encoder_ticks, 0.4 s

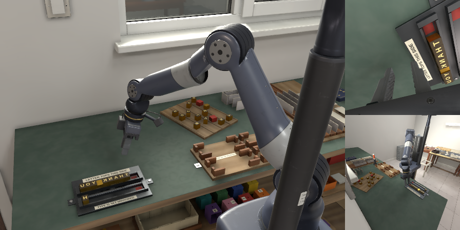R joints -35 43 76 16 49 -54, 489 353 86, 5 29 -96, -98 19 0, 31. Torso joints 410. Base. Camera -387 527 728, 80 -32 -50, -36 -93 1
1654,2540,2915,2227,2610,1437,31,410,0,0,2048

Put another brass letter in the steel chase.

1794,2553,2895,2254,2608,1389,31,410,0,0,2048
